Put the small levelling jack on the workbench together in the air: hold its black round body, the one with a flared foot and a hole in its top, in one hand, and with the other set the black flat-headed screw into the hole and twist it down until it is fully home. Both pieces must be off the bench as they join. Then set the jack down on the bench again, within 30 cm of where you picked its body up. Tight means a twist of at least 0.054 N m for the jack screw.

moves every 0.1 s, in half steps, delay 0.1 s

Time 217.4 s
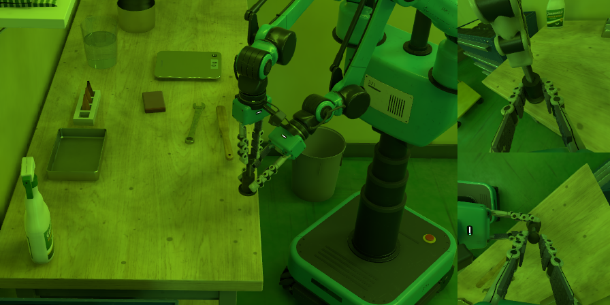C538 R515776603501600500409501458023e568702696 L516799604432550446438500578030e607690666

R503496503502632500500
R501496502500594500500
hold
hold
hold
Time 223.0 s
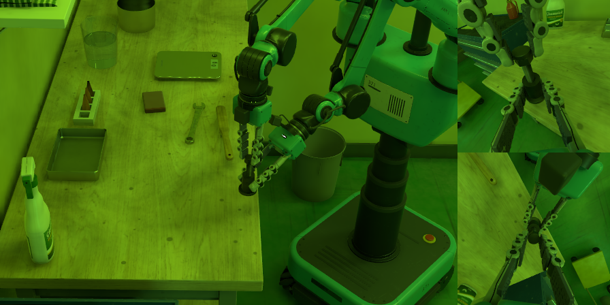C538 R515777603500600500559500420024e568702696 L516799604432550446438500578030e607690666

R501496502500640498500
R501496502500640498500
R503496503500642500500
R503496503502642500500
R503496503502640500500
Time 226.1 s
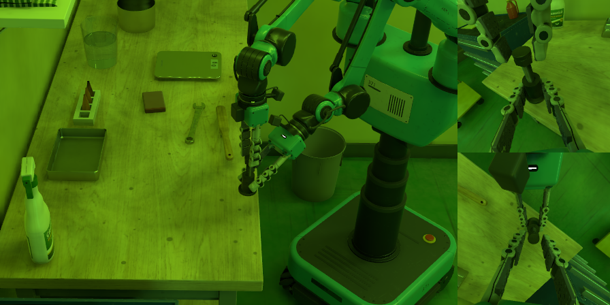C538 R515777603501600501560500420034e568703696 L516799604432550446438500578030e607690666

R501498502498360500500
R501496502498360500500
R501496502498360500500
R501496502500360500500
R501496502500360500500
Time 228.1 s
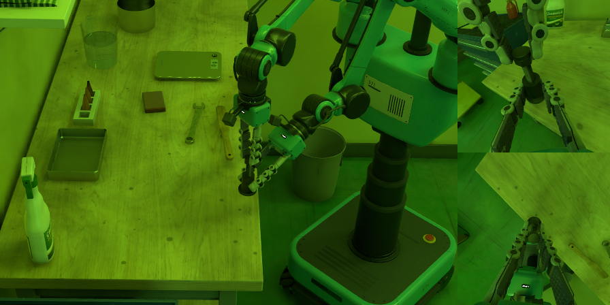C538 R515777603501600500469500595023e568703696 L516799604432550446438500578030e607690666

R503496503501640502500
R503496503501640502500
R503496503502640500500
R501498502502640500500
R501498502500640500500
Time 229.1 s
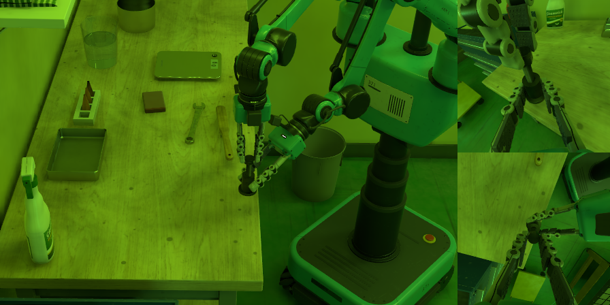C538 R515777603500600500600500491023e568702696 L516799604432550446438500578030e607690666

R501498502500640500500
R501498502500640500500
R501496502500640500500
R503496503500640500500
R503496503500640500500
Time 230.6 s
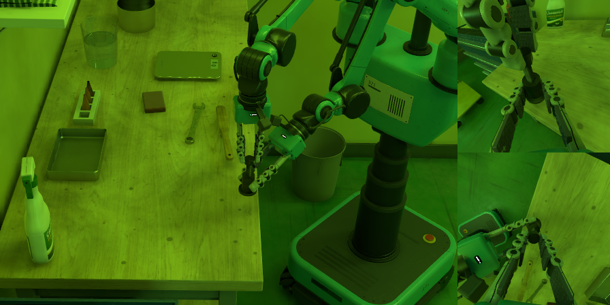C538 R515777603500600500401500516023e568702696 L516799604432550446438500578030e607690666

R501496502500550500500
hold
hold
hold
R503498503500498500511
R503498503500490500500
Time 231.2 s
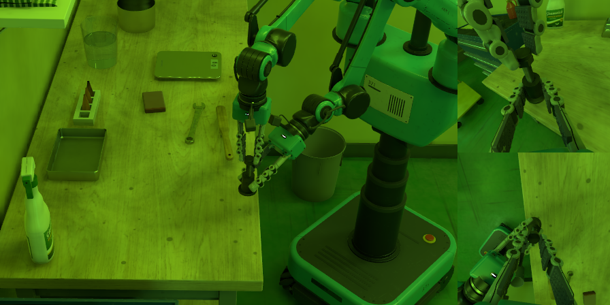C538 R515777603500600500404500529023e568702696 L516799604432550446438500578030e607690666

R503500503500452500500
R501498502498410500500
R501498502498376500500
R501496502500364498500
R501496502500360500500
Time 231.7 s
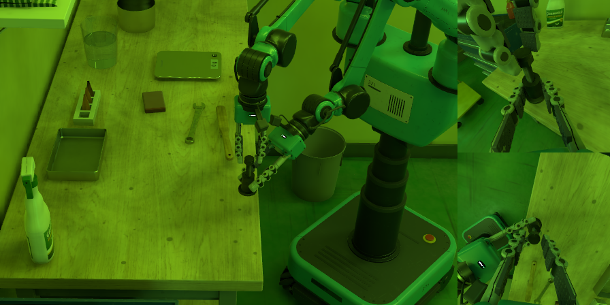C538 R515778603500600500403500477034e568702696 L516799604432550446438500578030e607690666

R501496502500360500500
R501496502498360500500
R501496502500360500500
R501496502500360500500
R501496502500360500500
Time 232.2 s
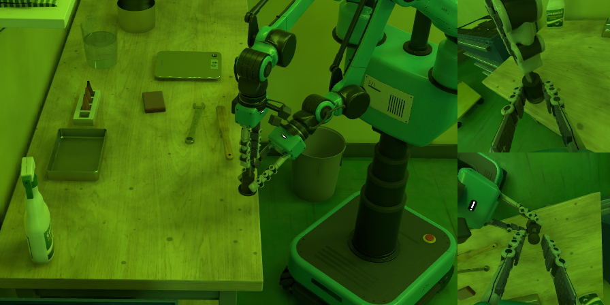C538 R515778603500600500471500404034e568703696 L516799604432550446438500578030e607690666

R501496502500360498500
R501496502499360498500
R501496502498360500500
R501496502498360500500
R503496503500360500500
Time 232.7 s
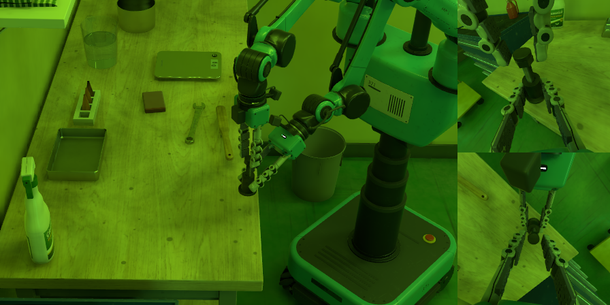C538 R515778603501600500568499427034e568703696 L516799604432550446438500578030e607690666

R503496503500360500500
R501496502500360500500
R501496502498360500500
R501496502498360500500
R501496502498360500500
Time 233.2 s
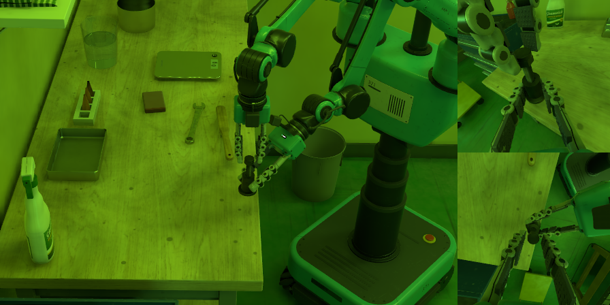C538 R515778603501600501598499522034e568703696 L516799604432550446438500578030e607690666

R501496502498360500500
R501496502500360500500
R501498502500360500500
R501498502500360500500
R503496503498360500500
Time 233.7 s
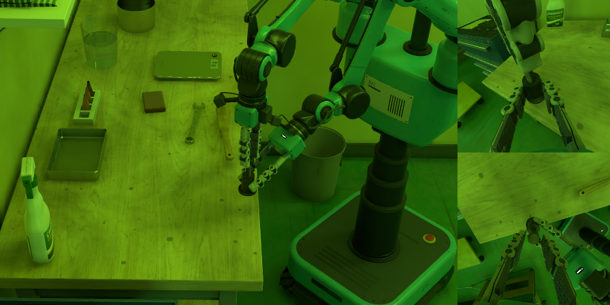C538 R515778603501600501530499595034e568703696 L516799604432550446438500578030e607690666

R503496503498360500500
R503496503498360500500
R501496502498366500486
R501496502500406500500
R501496502500458500500
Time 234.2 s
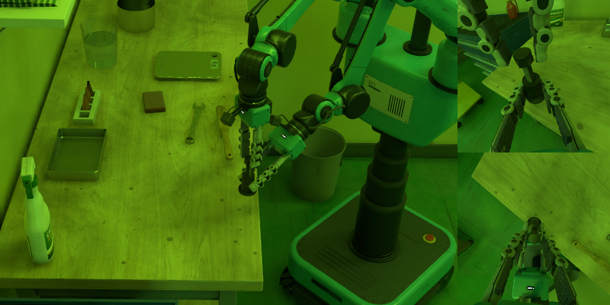C538 R515778603501600500435500576033e568703696 L516799604432550446438500578030e607690666

R501496502500532500500
R501496502500588500500
R501496502500626500500
R501496502500638500500
R501496502500640500500
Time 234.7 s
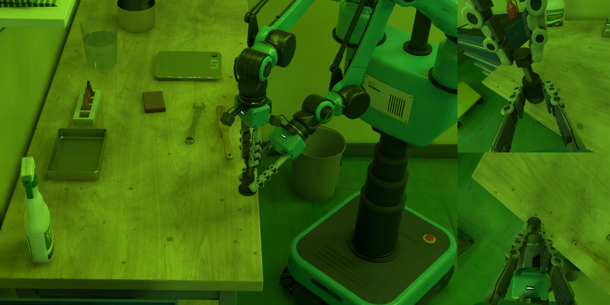C538 R515778603501600500469500595024e568703696 L516799604432550446438500578030e607690666

R501496502502640500500
R503496503502640500500
R503496503502640500500
R503496503502640500500
R501496502502640500500
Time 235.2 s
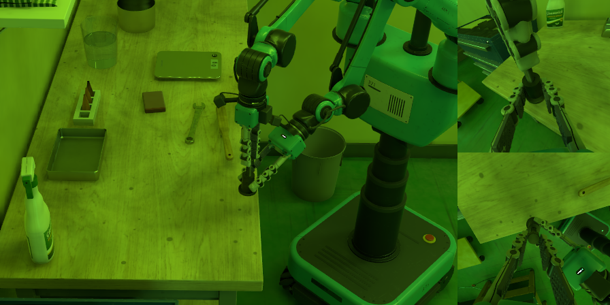C538 R515778603500600500574500567024e568702696 L516799604432550446438500578030e607690666

R501496502500640500500
R501498502500640500500
R503496503500640500500
R503496505500640500500
R503496503500640500500
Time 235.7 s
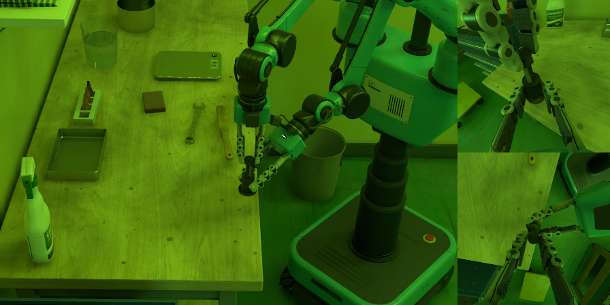C538 R515778603500600500598500480024e568702696 L516799604432550446438500578030e607690666

R501496502500640500500
R501496502500640500500
R501496502500640500500
R503496503500642500500
R503496503500642500500
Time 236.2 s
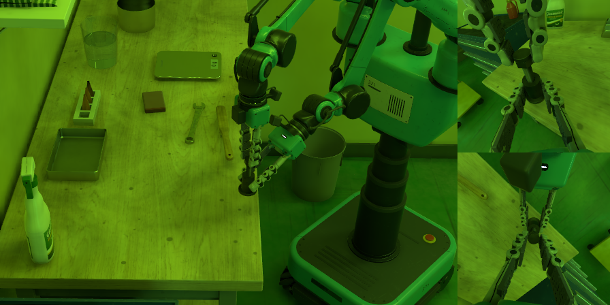C538 R515778603500600500533500405024e568702696 L516799604432550446438499578030e607690666

R503496503502640500500
R501496502502640499500
R501496502500640498500
R501496502500640500500
R503496503500640500500
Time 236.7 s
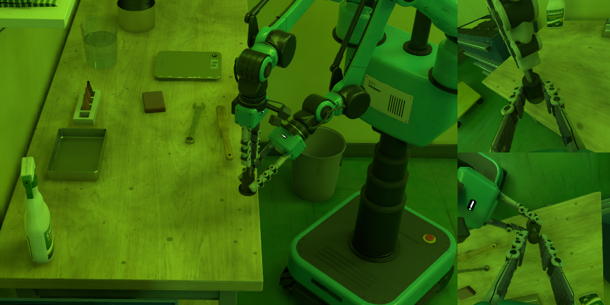C538 R515778603501600500427501432024e568703696 L516799604432550446438500578030e607690666

R503496503500640500500
R503496503500640500500
R501496502500632500500
R501496502500594500500
R501496502500550500500
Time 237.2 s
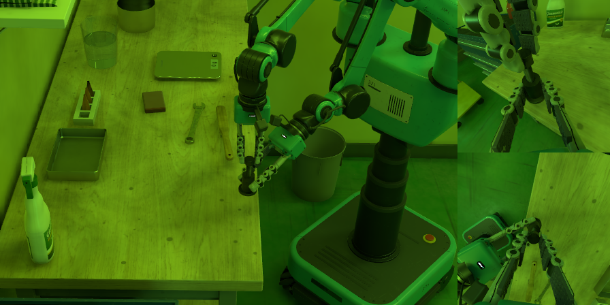C538 R515778603501600500402500522024e568703696 L516799604432550446438500578030e607690666

hold
hold
hold
R501496502500500500510
R501496502500492500500
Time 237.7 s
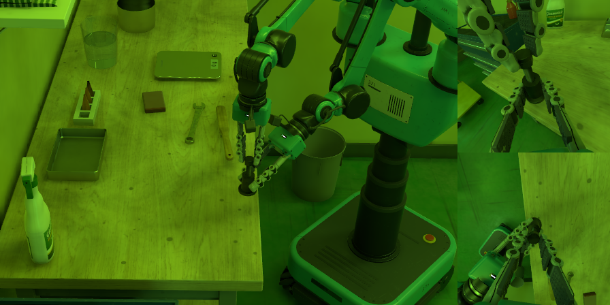C538 R515778603501600500404500529032e568703696 L516799604432550446438500578030e607690666

R501496502500452500500
R501496502500408500500
R503496503500374500500
R503496503498364500500
R503498503498360500500
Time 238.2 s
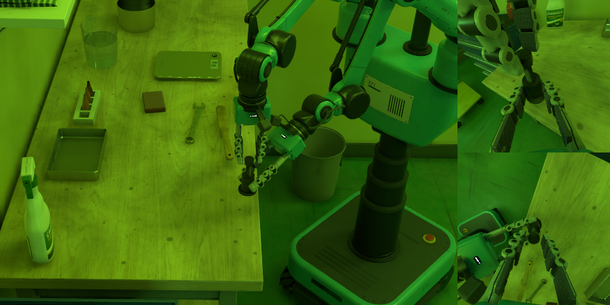C538 R515778603500600501406501467034e568703696 L516799604432550446438500578030e607690666

R501496502498360500500
R501496502500360500500
R501496502500360500500
R501496502500360500500
R501496502500360500500
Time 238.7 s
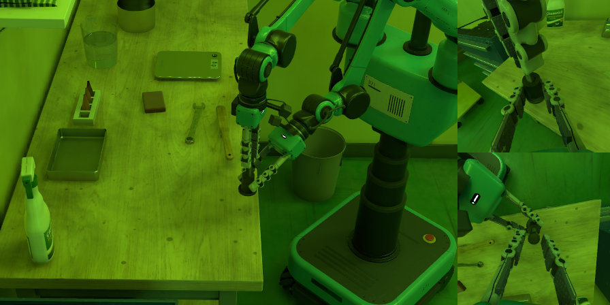C538 R515778603501600500481500402034e568702696 L516799604432550446438500578030e607690666

R501496502500360500500
R501496502500360500500
R501496502500360500500
R501496502500360500500
R501498502500360500500
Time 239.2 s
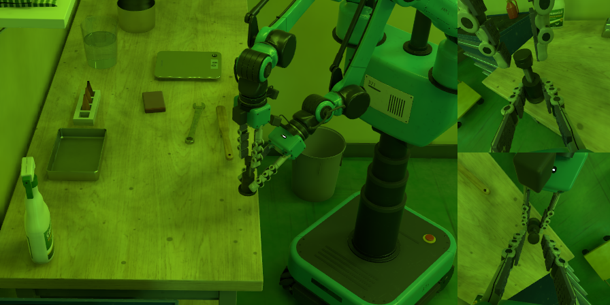C538 R515778603500600501582500442034e568703696 L516799604432550446438500578030e607690666

R501498502498360500500
R503496503499360498500
R501496502500360500500
R501496502500360500500
R501496502500360500500
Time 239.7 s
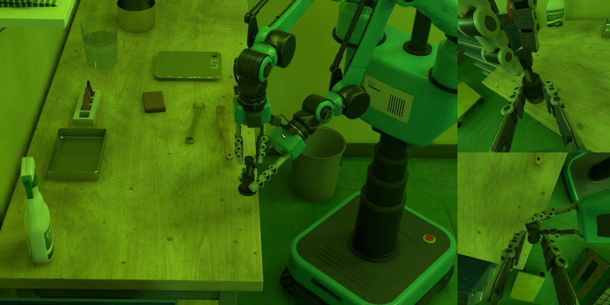C538 R515778603500600501595499532034e568703696 L516799604432550446438500578030e607690666

R503496503498360500500
R501496502498360500500
R501496502498360500500
R501496502500360500500
R501496502500360500500
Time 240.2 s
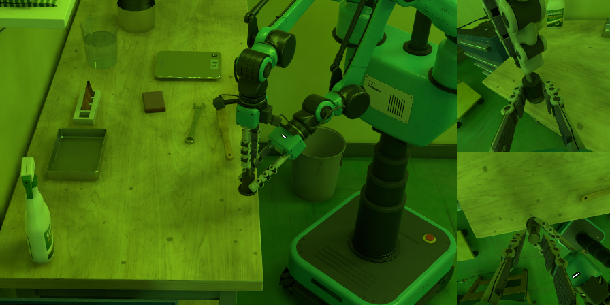C538 R515778603501600500520499598034e568703696 L516799604432550446438500578030e607690666

R501496502500360500500
R501496502498360500500
R503496503498368500486
R503496503498408500500
R501496502500460500500
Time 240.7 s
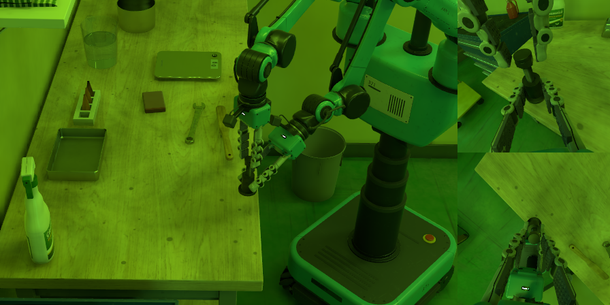C538 R515778603500600500428500570023e568703696 L516799604432550446438500578030e607690666

R501496502500532500500
R501498502500588500500
R501496502500624500500
R501496502500638500500
R501496502502640500500
